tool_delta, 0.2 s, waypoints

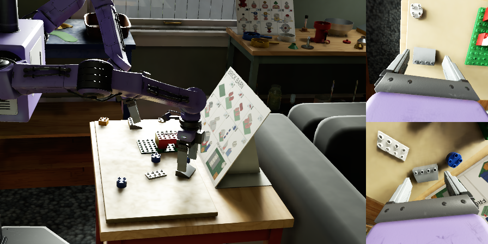R 65 780 1432, 0 100 0, 37 0 93, 83. L -130 773 1766, 32 95 6, 17 0 -99, 84. Base. Camera 837, 3 41 91, 100 -7 0

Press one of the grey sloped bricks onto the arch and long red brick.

R500500500500500500500 L497495501502501494500 B500500500
